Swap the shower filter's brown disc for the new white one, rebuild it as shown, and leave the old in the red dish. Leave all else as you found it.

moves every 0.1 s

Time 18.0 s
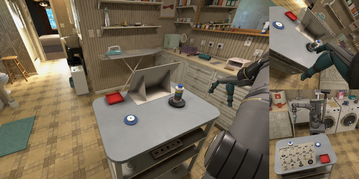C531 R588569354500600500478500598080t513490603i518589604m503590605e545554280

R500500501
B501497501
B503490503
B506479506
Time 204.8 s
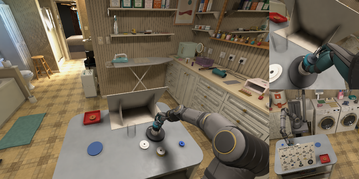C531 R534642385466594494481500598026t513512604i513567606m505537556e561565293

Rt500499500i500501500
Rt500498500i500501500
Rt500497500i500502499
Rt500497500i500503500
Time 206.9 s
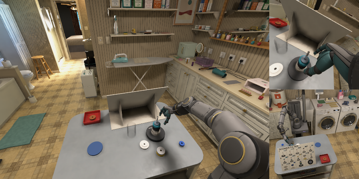C531 R542627380467594494481500598040t513504604i512576605m505536562e558560285

R527516466
R517523462
R508528460499499500500
R495534459
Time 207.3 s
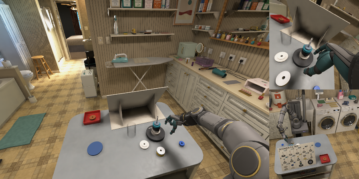C531 R547634368467594494480500598040t513504604i512575605m505536562e559558277

R485538459
R477541463500499500500
R475540469
R478537478500499500500
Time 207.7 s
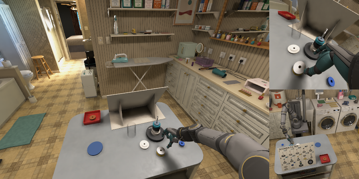C530 R541647356467594494480499598040t513503604i512575605m505536562e559558272

R483532485
R489525492
R494518496
R498511499
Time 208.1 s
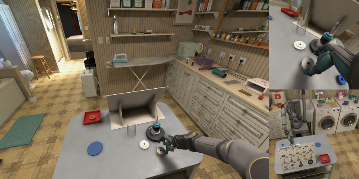C531 R537655353467594493479500598040t513503604i512575605m505536562e565561272

hold
hold
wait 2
R500504501
R499509500
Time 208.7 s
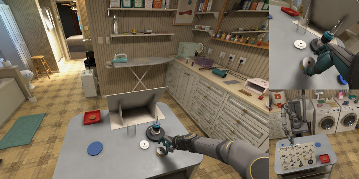C531 R537656353467594493479500598040t513503604i512575605m505536562e566562273

R499515500
R499518500
R500517500
R500513501
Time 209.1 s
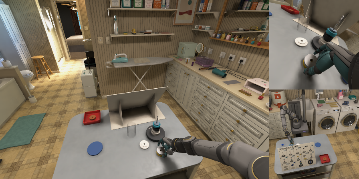C531 R537662353467594493479500598040t513503604i512575605m505536562e570565275

hold
hold
hold
Rt500504500i500498500
Rt500509500i500493500
